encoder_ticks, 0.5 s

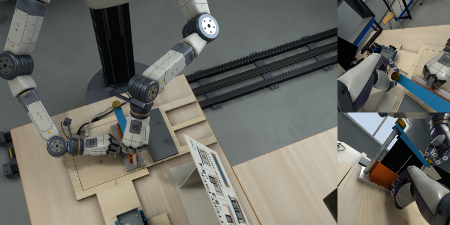R joints 28 38 -45 62 -41 60 71, 541 -171 38, 18 63 -75, 19 73 66, 0, tips 21 44 80, 17 47 124, 6 44 74, -10 40 66, -23 39 60. L joints 65 -1 -67 67 41 -66 28, 627 -140 194, 0 0 -100, -82 57 0, 7, tips 5 -30 124, 25 -59 125, 6 -45 70, -10 -42 62, -22 -41 56. Torso joints 733. Camera 1143 -249 1340, -45 20 -87, 37 93 2
2369,2478,1537,2748,1584,2732,2857,0,21,44,80,17,47,124,6,44,74,-10,40,66,-23,39,60,2786,2033,1284,2807,2517,1296,2362,7,5,-30,124,25,-59,125,6,-45,70,-10,-42,62,-22,-41,56,733

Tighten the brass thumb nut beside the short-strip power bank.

2370,2470,1532,2728,1577,2735,2850,0,21,45,80,20,33,117,6,44,75,-10,40,67,-23,39,60,2787,2028,1285,2796,2520,1299,2357,6,-2,-31,124,33,-59,125,6,-45,69,-10,-42,61,-21,-41,55,732
